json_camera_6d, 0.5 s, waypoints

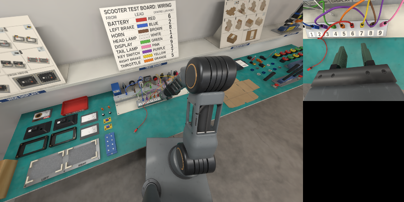R 94 -42 795, -21 20 96, 88 -39 28, 40. Base. Head 0 55. Camera 1559, 0 -57 -82
{"arm": {"position": [0.094, -0.042, 0.795], "rotation": [-0.432, -0.897, 0.093, 0.877, -0.394, 0.275], "gripper": 0.040}, "base": [0.000, 0.000, 0.000], "head": [0.000, 0.961]}

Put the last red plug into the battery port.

{"arm": {"position": [0.091, -0.032, 0.786], "rotation": [-0.439, -0.810, 0.388, 0.896, -0.364, 0.254], "gripper": 0.040}, "base": [0.000, 0.000, 0.000], "head": [-0.002, 0.959]}
